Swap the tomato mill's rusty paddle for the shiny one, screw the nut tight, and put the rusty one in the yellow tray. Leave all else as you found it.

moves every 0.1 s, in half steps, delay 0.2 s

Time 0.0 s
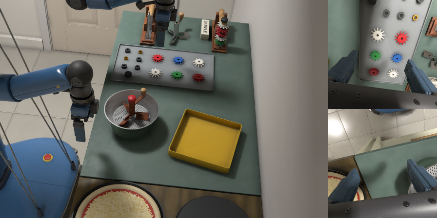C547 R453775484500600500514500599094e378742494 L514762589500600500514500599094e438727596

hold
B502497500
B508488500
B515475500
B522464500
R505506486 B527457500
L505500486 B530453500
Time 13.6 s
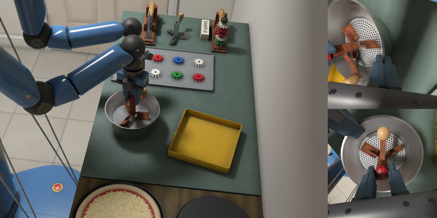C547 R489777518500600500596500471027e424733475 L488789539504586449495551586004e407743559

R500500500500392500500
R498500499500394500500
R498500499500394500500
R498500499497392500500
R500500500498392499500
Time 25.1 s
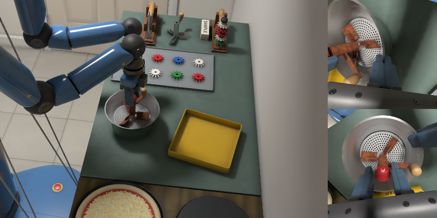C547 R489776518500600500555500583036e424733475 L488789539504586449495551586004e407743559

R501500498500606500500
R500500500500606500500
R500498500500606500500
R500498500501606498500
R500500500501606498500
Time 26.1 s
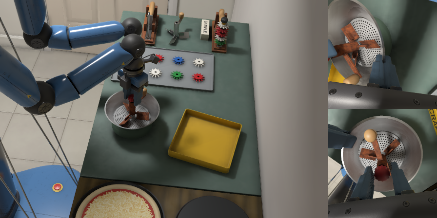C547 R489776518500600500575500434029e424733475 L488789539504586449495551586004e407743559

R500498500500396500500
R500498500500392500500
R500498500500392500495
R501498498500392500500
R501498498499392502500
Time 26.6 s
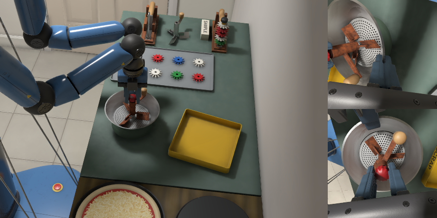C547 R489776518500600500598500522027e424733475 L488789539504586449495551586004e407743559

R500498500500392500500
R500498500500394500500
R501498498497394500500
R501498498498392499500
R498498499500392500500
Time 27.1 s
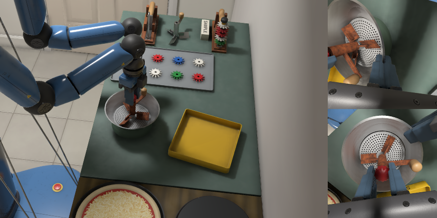C547 R489776518500600500531500595027e424733475 L488789539504586449495551586004e407743559

R498498499497392500500
R500498500498392499500
R500498500500392500500
R501498498498394499500
R500498500498394499500
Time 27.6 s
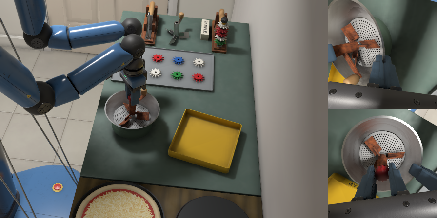C547 R489776518500600500442500581027e424733475 L488789539504586449495551586004e407743559

R500498500498392499500
R500498500498392499500
R500498500500392500500
R500498500500392500500
R500498500498392499500
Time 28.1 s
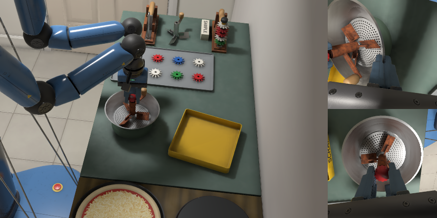C547 R489776518500600500400500492027e424733475 L488789539504586449495551586004e407743559

R500496500498392499500
R500496500500394500500
R500496500500394500500
R498496499500392500500
R498494499500392500500
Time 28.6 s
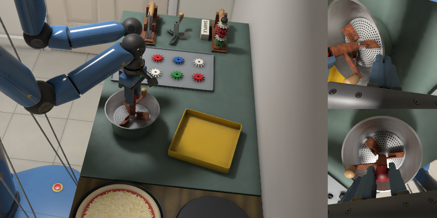C547 R489776518500600499465499406027e424733475 L488789539504586449495551586004e407743559

R500494500500400500500
R500494500500438500500
hold
hold
R500494500500500500500
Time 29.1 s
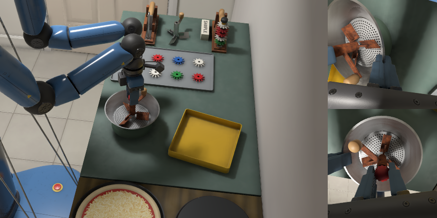C547 R489776518500600500533500406027e424733475 L488789539503586449495551586004e407743559

R500500500
hold
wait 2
R500496497500504500510
R500494497500512500509
R500494497500548500500
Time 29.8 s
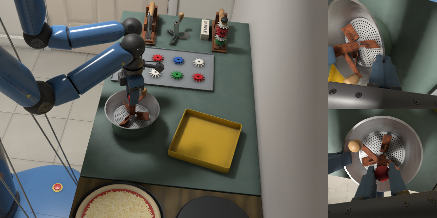C547 R489776518500600500532500405027e424733475 L488789539504586449495551586004e407743559

R501494498500588500500
R501494498500604500500
R498498499500606500500
R498502499500606500500
R500502500500606500500
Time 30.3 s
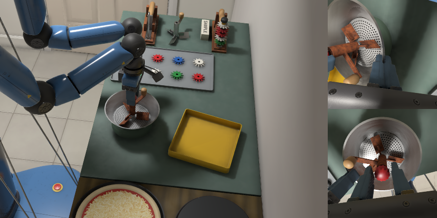C547 R490775518500600500467500406036e424733475 L488789539504586449495551586004e407743559

R500500500500608500500
R499500502500608500500
R500500500500606500500
R500500500500606500500
R498500499500606500500
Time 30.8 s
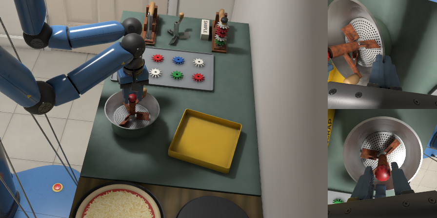C547 R489775518500600500402500480036e424733475 L488789539504586449495551586004e407743559

R498500499500606500500
R500500500500606500500
R500500500500606500500
R500500500501606498500
R500500500501606498500
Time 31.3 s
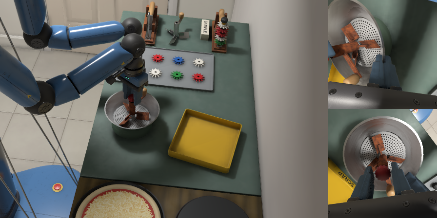C547 R489775518500600499432500573036e424733475 L488789539504586449495551586004e407743559

R500500500500606500500
R500500500502606501500
R500500500500606500500
R500500500500606500500
R500500500500606500500
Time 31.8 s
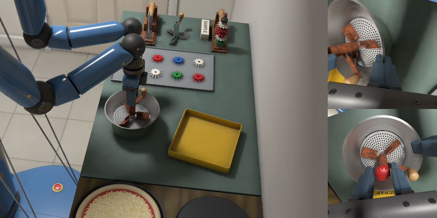C547 R489776518500600500527500596036e424733475 L488789539504586449495551586004e407743559

R500500497500608500500
R500500500501608498500
R500500500501606498500
R500500500500606500500
R500500500500606500500
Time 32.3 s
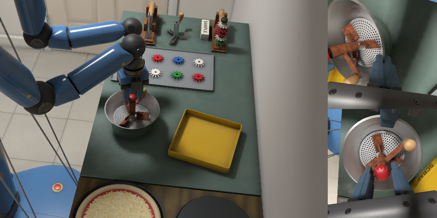C547 R489776518500600500596500527036e424733475 L488789539504586449495551586004e407743559

R500498500500606500500
R498498499500598500486
R500500500500564500500
R500500500500518500500
R500500500500460500500
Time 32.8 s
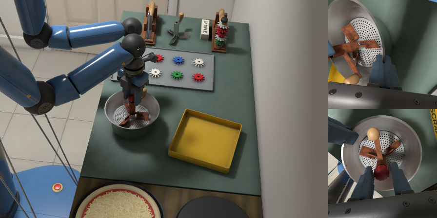C547 R489776518500600500575500434033e424733475 L488789539504586449495551586004e407743559

R501500498500414500500
R501500498500396500500
R501498498500392500495
R500498500500392500500
R500500500500394500500
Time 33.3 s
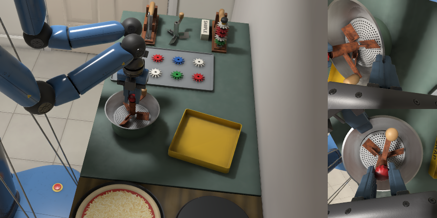C547 R489776518500600500600500491027e424733475 L488789539504586449495551586004e407743559

R500500500500392500500
R498498499500392500500
R498498499500392500500
R500500500500392500500
R500500500499394502500
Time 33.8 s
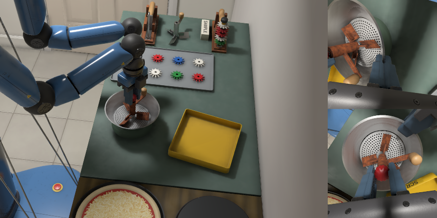C547 R489776518500600500550500587027e424733475 L488789539504586449495551586004e407743559

R498500499499394502500
R498500499500392500500
R500500497500392500500
R500500497500394500500
R500500497498394499500
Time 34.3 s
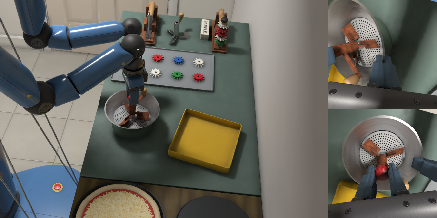C547 R489776518500600500460500592027e424733475 L488789539504586449495551586004e407743559

R500498497498392499500
R500498497499392502500
R500500497499392502500
R501500498498392499500
R501498498498394499500
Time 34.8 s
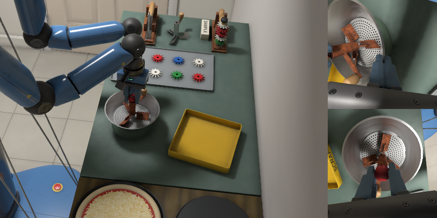C547 R489776518500600500401500512027e424733475 L488789539504586449495551586004e407743559

R500498497500394500500
R501498498500392500500
R501498498498392499500
R501498498498392499500
R501498498500394500500
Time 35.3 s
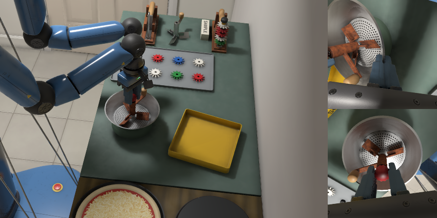C547 R489775518500600500439500421027e424733475 L488789539504586449495551586004e407743559

R501496498500394500500
R501496498500400500500
R501498498500438500500
hold
hold
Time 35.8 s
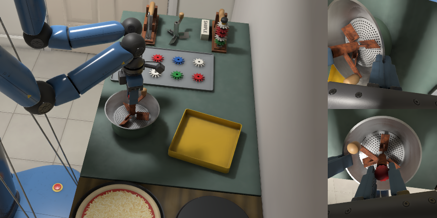C547 R489775518500600500532500405027e424733475 L488789539504586449495551586004e407743559

hold
R500496500 L499502502506500502524
R500492500
hold
R500498500500500500500
L500500500
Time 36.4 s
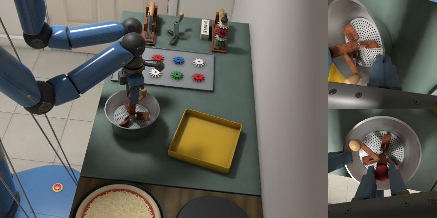C547 R489774518500600500533500406027e424733475 L488789539504586449495551586004e407743559

hold
hold
hold
hold
hold
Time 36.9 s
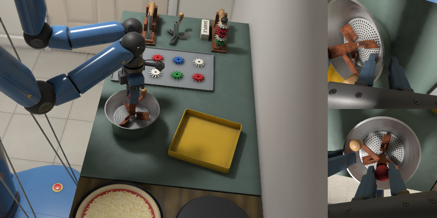C547 R489774518500600500533500406027e424733475 L488789539503587451494549587028e407743559

L499498502
hold
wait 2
R500488497 L500488507
R497478490500502500500 L499472512501500498500
R495482464500510497500 L500454510506500495500
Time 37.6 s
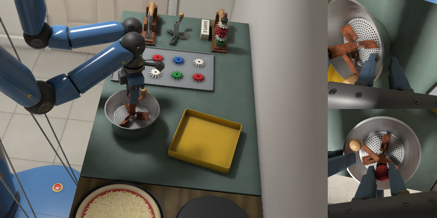C547 R489774518500600500533500406027e424733475 L488789540503587452494549587028e407743559

R489492434501518496500 L501442506513498492500
R486498415502522494500 L502438491521496488500
R483500408502524494500 L502442477526496485504
R483500405502526494500 L505454464527496483500
R483500408501524496500 L506468455527496483510
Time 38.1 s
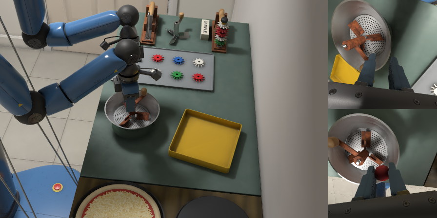C547 R487771500505600501517501401027e416738465 L488773540512593466496535594028e405743559

R485500409501524496500 L506484448526496485500
R485500409501524496500 L506496442526496485506
R485500412501524496500 L505498439526496485500
R487500420501522496500 L506498442523496485500
R491500441501516496500 L503498455518496489500
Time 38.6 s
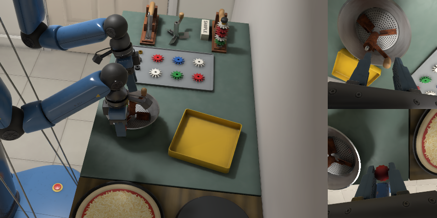C547 R483770477509600502495502400027e406741457 L490769526527596490496512599044e405743559

R495500464500510497500 L502500474510498493500
R496500485 L501500488505500496500
L500500500500500500503
R500498503500500500500
L499500502500500500500
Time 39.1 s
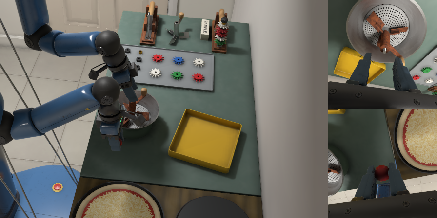C547 R480771465512599501484503401027e400742454 L491769517534594502494500600044e408742557

hold
hold
hold
R500500500 L500500500
hold
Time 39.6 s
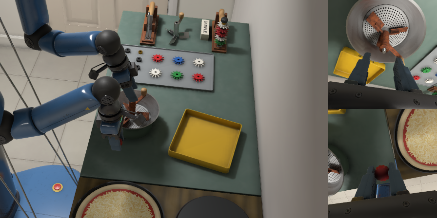C547 R481770465512599501484503401027e400742454 L490769518534594502494500600047e408742557

hold
L500514500
L502532501
L502540501
L500540500
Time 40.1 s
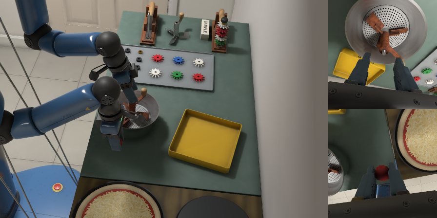C547 R481771465512599501484503401027e400742454 L491772518534594502494500600047e407743558

L499534502
L499524502
hold
L500502500
L500500500500500500460
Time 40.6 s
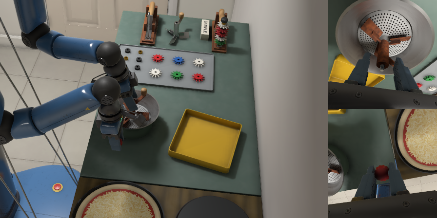C547 R481771465512599501484503401027e400742454 L491780518534594502494500600047e405743559

L498500499500500500460
L500498500500500500460
L500498500500500500460
hold
hold
hold
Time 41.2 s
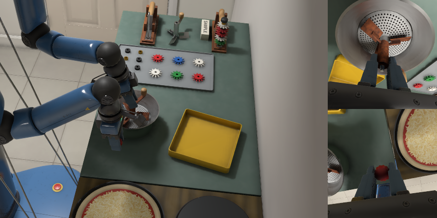C547 R481771465512599501484503401027e400742454 L491780518534594502494500600022e405743559

hold
hold
L500500500
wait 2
L500488500
L500474500
L500452500
L500432500
L500418500
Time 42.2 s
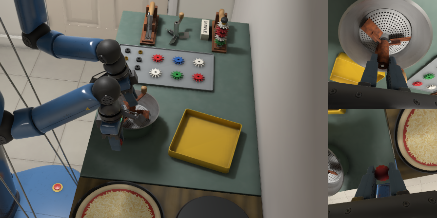C547 R481771465512599501484503401027e400742454 L491776518534594502494500600022e406743559

L503414500
L514426495
L531444488
L557472483
L578494478
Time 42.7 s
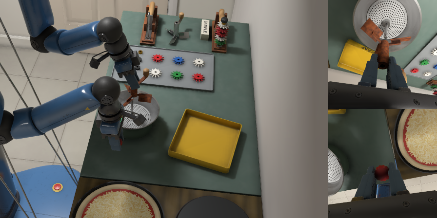C547 R481770465512599501484503401027e400742454 L493755517534594502494500600022e414742554

L583506475
L585512473
L583520475
L581526475
L579530477
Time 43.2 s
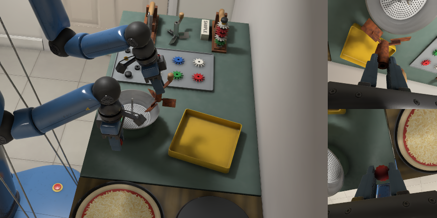C547 R481771465512599501484503401027e400742454 L515756511534594502494500600022e431738545

L579532477
L579534474
L579532474
L581532475
L577534477
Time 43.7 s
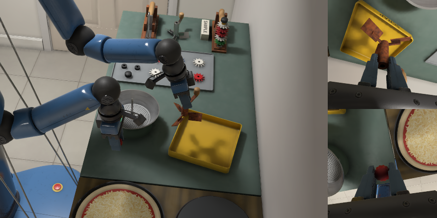C547 R481771465512599501484503401027e400742454 L537765504534594502494500600022e446730538

L556540482
L533544489
L514540495
L501528498
L497514500
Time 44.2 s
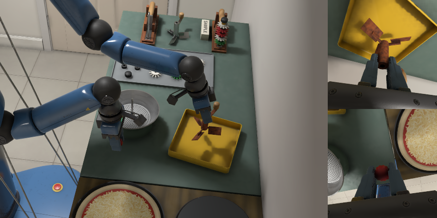C547 R481771465512599501484503401027e400742454 L553776499534594502494500600022e460719533

hold
hold
hold
L502512501
L500524503
L499534502
